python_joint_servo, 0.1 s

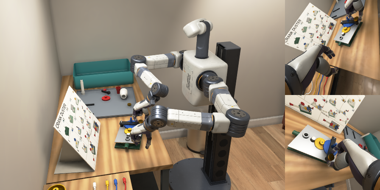R joints 95 -11 -95 93 65 -107 126, 445 140 85, 0 0 -100, 90 -43 0, 18, tips 15 24 125, 15 70 126, 7 44 65, -10 41 58, -22 41 52. L joints 83 85 -76 99 113 -67 -39, 489 411 132, 0 0 -100, -64 77 -1, 40, tips 15 -20 124, 23 -75 125, 6 -75 125, -10 -41 65, -22 -39 59. Torso joints 608. Base. Camera 677 1453 926, -16 -88 -45, -98 20 -2
right.servo_j([1.650, -0.185, -1.660, 1.631, 1.130, -1.870, 2.201])
right.gripper.move(0.018)
right.move_thumb(0.015, 0.024, 0.125)
right.move_index(0.015, 0.070, 0.126)
right.move_middle(0.007, 0.044, 0.065)
right.move_ring(-0.010, 0.041, 0.058)
right.move_little(-0.022, 0.041, 0.052)
left.servo_j([1.455, 1.480, -1.333, 1.733, 1.975, -1.171, -0.684])
left.gripper.move(0.040)
left.move_thumb(0.015, -0.020, 0.124)
left.move_index(0.023, -0.075, 0.125)
left.move_middle(0.006, -0.075, 0.125)
left.move_ring(-0.010, -0.041, 0.065)
left.move_little(-0.022, -0.039, 0.059)
torso.move(0.608)
base.move(0.000, 0.000, 0.000)

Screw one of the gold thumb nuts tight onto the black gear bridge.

right.servo_j([1.644, -0.040, -1.657, 1.807, 0.995, -1.632, 1.828])
right.gripper.move(0.019)
right.move_thumb(0.015, 0.023, 0.125)
right.move_index(0.015, 0.070, 0.125)
right.move_middle(0.006, 0.044, 0.071)
right.move_ring(-0.010, 0.040, 0.064)
right.move_little(-0.021, 0.040, 0.056)
left.servo_j([1.455, 1.478, -1.333, 1.733, 1.974, -1.170, -0.683])
left.move_thumb(0.015, -0.019, 0.124)
left.move_little(-0.021, -0.039, 0.059)
